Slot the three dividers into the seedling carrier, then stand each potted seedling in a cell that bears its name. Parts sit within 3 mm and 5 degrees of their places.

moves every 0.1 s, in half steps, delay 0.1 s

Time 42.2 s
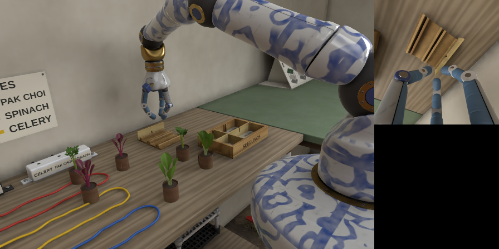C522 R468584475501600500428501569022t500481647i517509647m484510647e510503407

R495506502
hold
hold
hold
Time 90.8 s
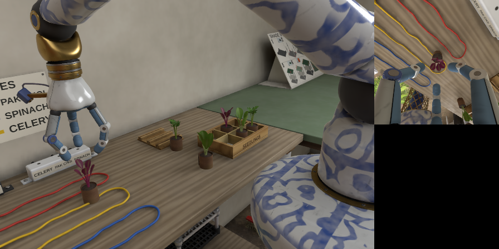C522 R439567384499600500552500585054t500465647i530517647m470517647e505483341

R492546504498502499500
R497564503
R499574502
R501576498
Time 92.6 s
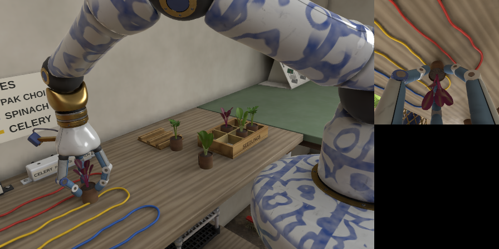C522 R438591385500600500553500585032t500477647i521512647m478512647e498494342

Rt500506497i492495496m509495496
Rm508496497
R502498501
R502486501
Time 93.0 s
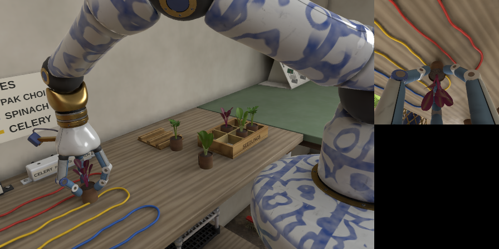C522 R438591385500600500553500585030t500477646i520511646m480512646e498494342

R506472502
R521458512m506496498
R542446524
R563446537
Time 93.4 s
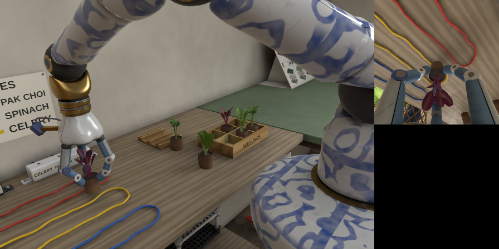C522 R441584387500600500553500585030t500477646i520511646m480512646e500490342

R579450547
R587456552e541448511
R590462555
R590464555i493498498m506495498
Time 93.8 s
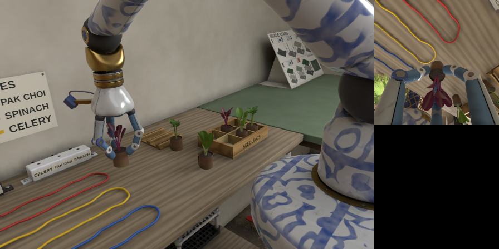C522 R460573398499600499553501585029t500478646i520511646m480512646e511475345

R590466555
R591466553
R592464556
R592464556e544468521
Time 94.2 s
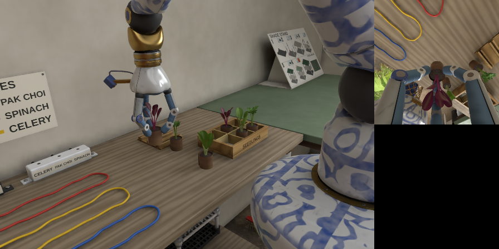C522 R480565410499600499553501585029t500478646i519512646m480511646e522465351

R590466555503500499500
R590466555i495496498m507496497
R592466556
R592466556
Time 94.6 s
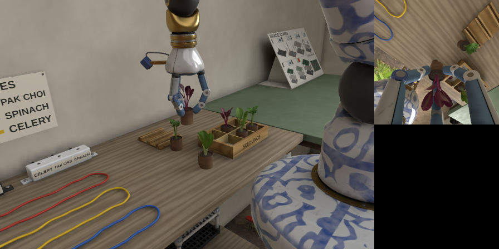C522 R499558421499600500553501585029t500478646i519511646m480511646e532459356

R592470556
R592480556501500496500
R587494554e511496528
R566516540e493504525
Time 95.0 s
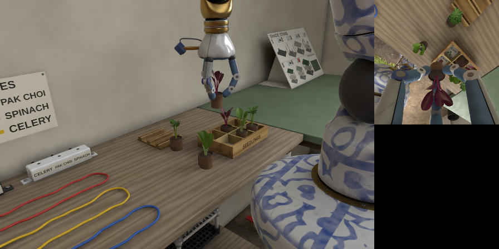C522 R519554433499600500553500585028t500478646i519511646m480510646e539456362

R542532524
R518528513
R505518504
R500508500
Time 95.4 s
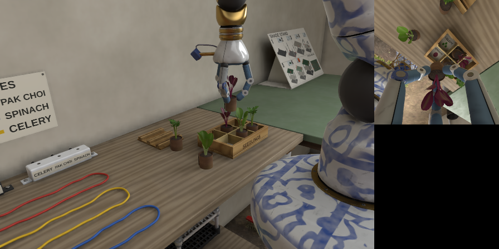C522 R525559436500600500553500585028t500478646i519511646m481510646e536457366

hold
hold
hold
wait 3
R500510500
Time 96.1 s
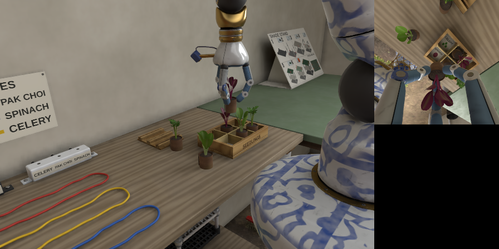C522 R525560436500600500553500585028t500478646i519511646m481510646e536457366

R500522500
R497542501
R497560501499498502500
R500576500
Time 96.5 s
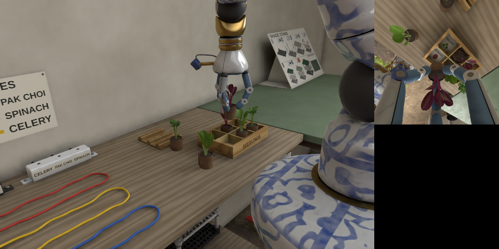C522 R524568436500600500552500585028t500478646i519511646m481510646e532460369

R500580500
R500570500
R500552500
R500534500
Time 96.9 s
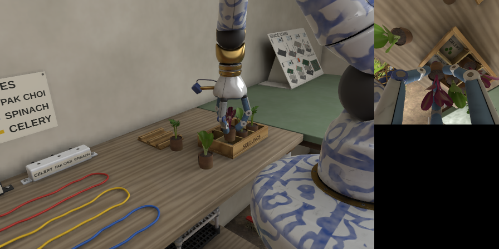C522 R524582436500600500552501585028t500478646i519511646m481510646e526465375

R501520498
R500512500i495496497m506498497
R500506500
hold
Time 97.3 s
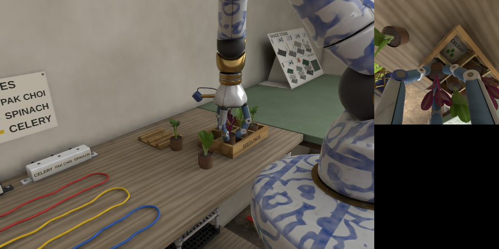C522 R524587436500600500552500585028t500478646i520510646m481511646e524467378

hold
hold
R500500500t500502499i497498499m502498499
R500502500t500501500i500500501m500499500
Rt500499500i501500500m499500500
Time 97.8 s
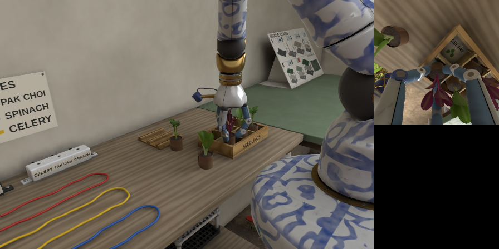C522 R524587436499600500552500585029t500477646i520510646m481511645e524467378

Rt500498500i501501500m499501500
Rt500498500i501501499m499501500
Rm499501500
hold
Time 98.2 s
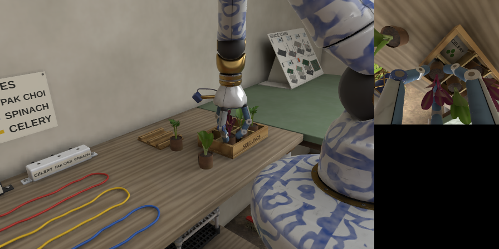C522 R524587436499600500552500585033t500475646i522511646m480512646e524467378

R500498500t500499500i501501500m498501500
Rt500498501i502502501
Rm498501501
Rm498501501
Rt500499500
R500498500t500497499i502502500m497501500
R502488501t500492500i507504500m493504500
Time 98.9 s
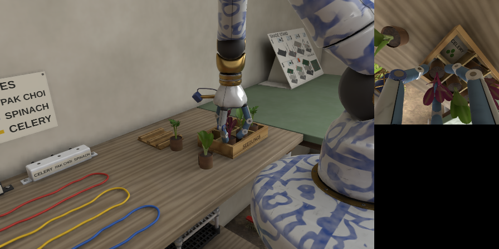C522 R524587436499600500552500585039t500473647i524513646m477514647e524467378

R502474501
R501452498e512484473
R499434497m498501500e522476464
R498416499e537470458
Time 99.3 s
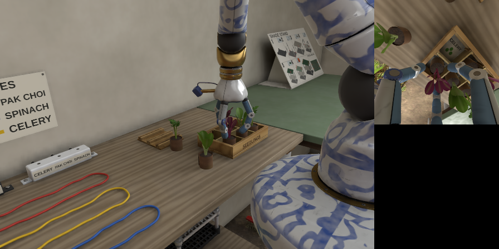C522 R524579436499600500552500586053t500465647i530517646m470517647e527463373

R496406499
R472416494501498498500
R444438485499494497500
R418472480499492497500
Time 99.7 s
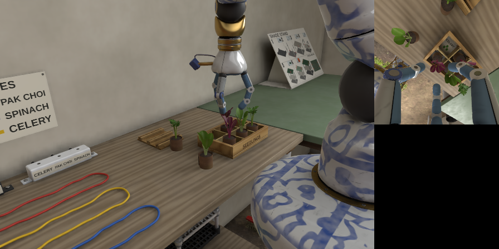C522 R522563436499600501551500586054t500465647i530517646m470518647e534458366

R404496477500492500500
R402512476500492500500
R408520476500492500500
R425524483499494502500
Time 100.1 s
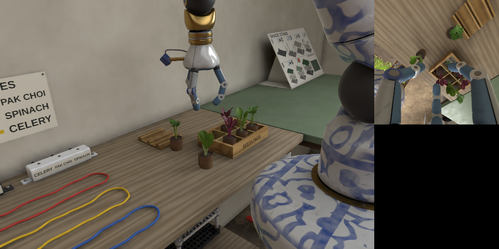C522 R500561430501600500545499589054t500465647i530517646m470518647e525463362

R445524488499496502500
R469520492
R484516496
R494512498499498502500e490508498
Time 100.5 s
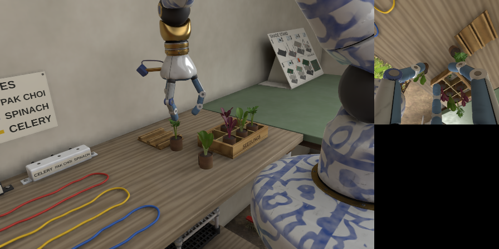C522 R490566428501600500543499590054t500465647i531517646m470518647e520466362

R498508499
hold
hold
hold
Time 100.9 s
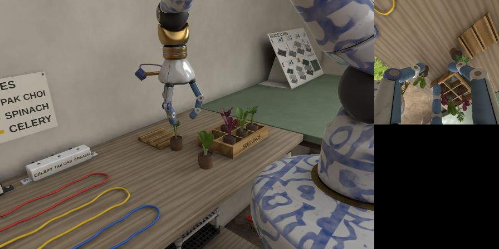C522 R489567428500600500543500590054t500465647i531517646m470518647e519467362

R498500512500502500500
R492502527500506500500
R485502550500510500500
R482508564502512501500
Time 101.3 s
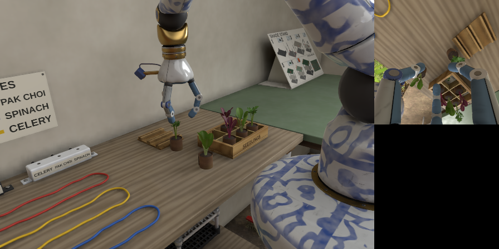C522 R488567433501600500546500589054t500465647i531517646m470518647e516470366

R483534562502516501500
R488562549500518500500
R492580527499512502500
R496582509501506503500
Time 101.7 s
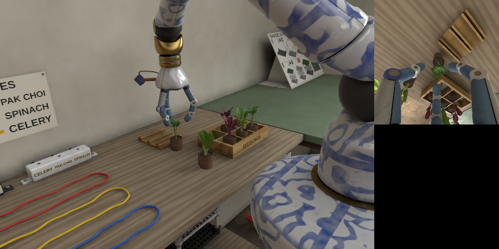C522 R485577444501600500555500583054t500465647i531517646m470518647e510478373

R500564500
R501544498
R503526499
R502512501
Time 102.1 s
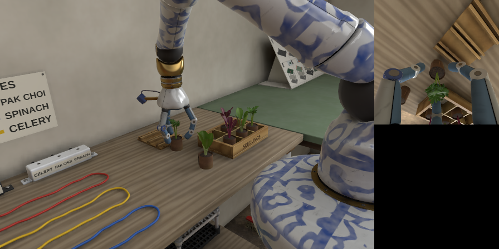C522 R485589444500600500556500583054t500465647i531517646m470518647e505484377

R500504500
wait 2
Rt500503500i498499500m502499500
Rt500509500i493496500m507496500
R500500500t500513500i490495500m510494500
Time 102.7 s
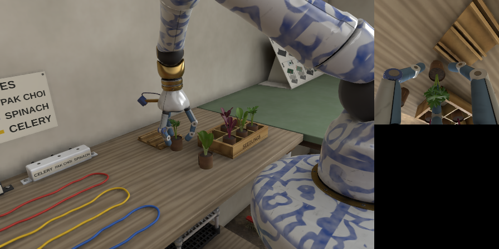C522 R485590444500600500556500583051t500467647i530517646m471517647e505484378

Rt500512500i490495500m510494500
Rt500506500i491495500m505497500
Rt500501500i500499500m501499500
Rt500504498i496498498m505497498
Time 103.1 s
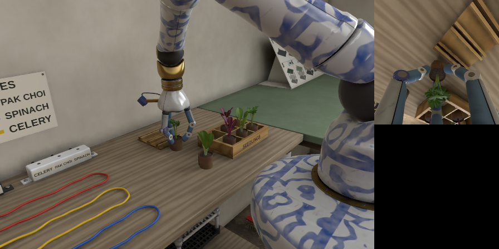C522 R485590444500600500556500583032t500477647i521512647m478513647e505484378

Rt500506497i495497497m507496497
hold
hold
R500498500
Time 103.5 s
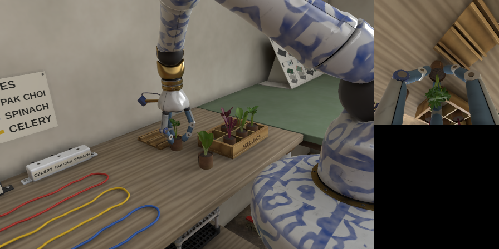C522 R485591444500600500556500583030t500479646i521512646m479512647e505484378

R500486500e498498493
R500468500
R506442500501500498500
R515422501
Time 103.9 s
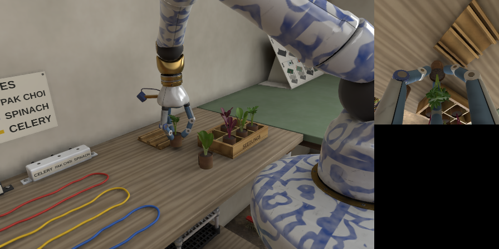C522 R485584444500600501556499583030t500479646i521512646m479512647e507482375

R539414504500500496500
R566418506498500493500i494496497m507496497
R585432506t500505498i493496497m508496497
R595448508500500496500e539464493
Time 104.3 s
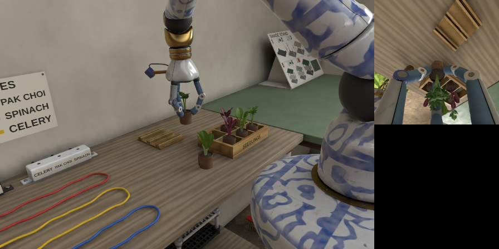C522 R495568445503600500556498583029t500479646i520512646m480512646e513474373

R584462508500500494500i493496497e530474494
R566472508
R543482505500500496500
R525492503t500504499i494497498m507497498
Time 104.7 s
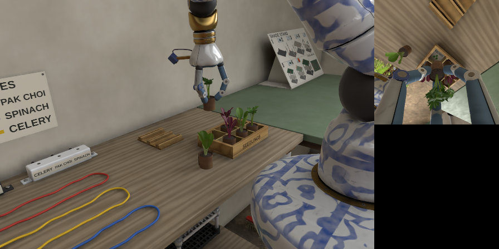C522 R512560446505600500556497583029t500479646i520512646m480511646e522466372

Rt500503499i496497498m505498498
R502498501
hold
hold
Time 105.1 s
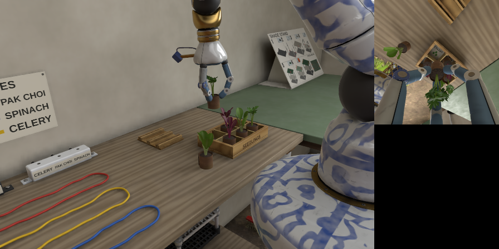C522 R514560447506600500556496583029t500479646i521512646m480512646e522466372

hold
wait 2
R501510498
R501524496
R501542498
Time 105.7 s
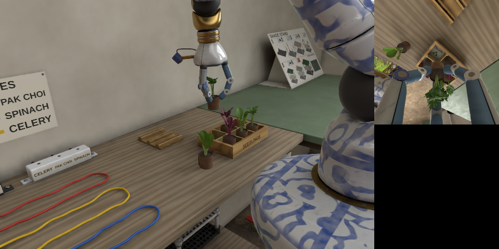C522 R514561446506600500556496583029t500479646i521512646m480512646e522466372

R500560500
R499574502i494498499m506498498
R500580500t500504498i494498498m507497497
R500568500t500505498i493497497
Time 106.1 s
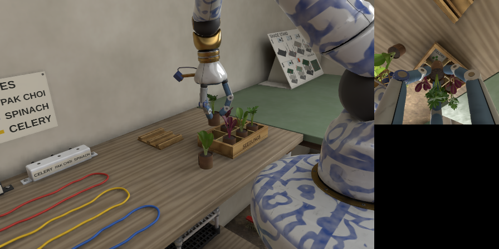C522 R514577446507600500556496583029t500479646i521512646m480512646e516472377

R500552500i492496497m508496497
R500534500
R500520500
R499510497t500504499i494496498m506497498e493508502
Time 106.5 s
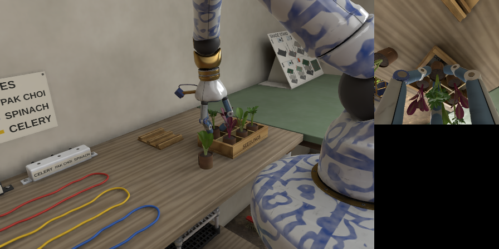C522 R514586446506600500556496583029t500479646i520512646m480512646e514476380

R500506500t500503499i496497498m505498498e494506500
Re497502501
R500500500
hold
hold
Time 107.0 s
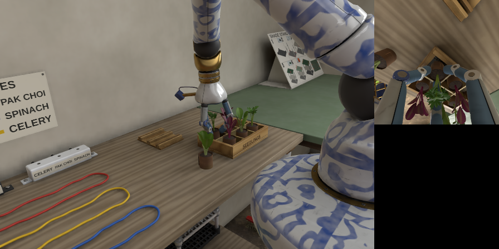C522 R514587446506600500556496583029t500479646i521512646m481512646e513476380

R500500500t500503499i496498499m503498499
R499502502t500501500i499499500m501499500
Rt500499500i501500500m499500500
Rt500499500i501501500m499501500
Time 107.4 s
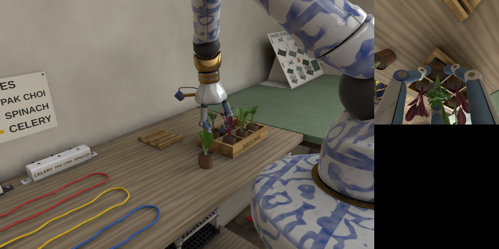C522 R513587446506600500556496583031t500478647i521513646m480512647e513477380

Rt500498500i502501500m498501500
Rt500497500i502501500m498501500
R500498500i502501500m498501500
R500496500t500497500
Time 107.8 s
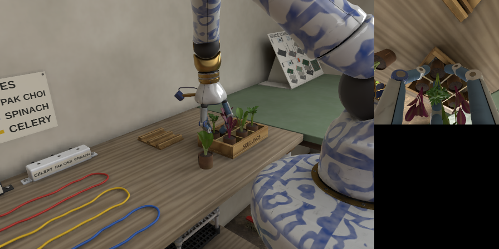C522 R513587446506600500556496583035t500475647i523514646m478513647e513476380

Ri500499500
Rt500498500i500499500m499500500
Ri500500501
Ri500501500
R500498500t500498500i502502500m498501500
R500486500t500493500i506504500m493504500
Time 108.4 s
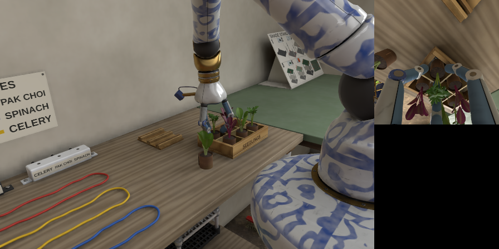C522 R513587446506600500556496583040t500472647i524514647m476514647e513476380

R501470498t500493500
R503444499
R502420501
R501404498499504502500
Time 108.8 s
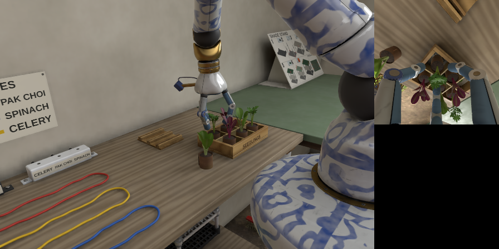C522 R514575446506600501556496583053t500465647i530518647m470518647e517471376

R500402489499510502500e532468465
R491430462499522502500
R481470431499532504500
R477502414499538504500
